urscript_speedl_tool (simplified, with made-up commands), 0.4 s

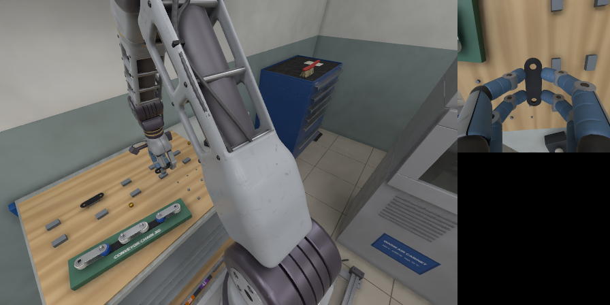R -244 496 506, 0 100 1, -70 -1 72, 19, tips 18 -18 146, 18 17 146, -18 17 146, -18 -18 146. Base. Camera 604, 0 65 76, 100 0 0

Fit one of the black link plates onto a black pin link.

speedl(in_tool([0.206, -0.104, -0.001, 0.00, 0.01, 0.09]), a=5)
rq_move(247)
set_thumb([0.000, 0.000, 0.000])
set_index([0.000, 0.000, 0.000])
set_middle([0.000, 0.000, 0.000])
set_ring([0.000, 0.000, 0.000])
set_base([0.000, 0.000, 0.000])
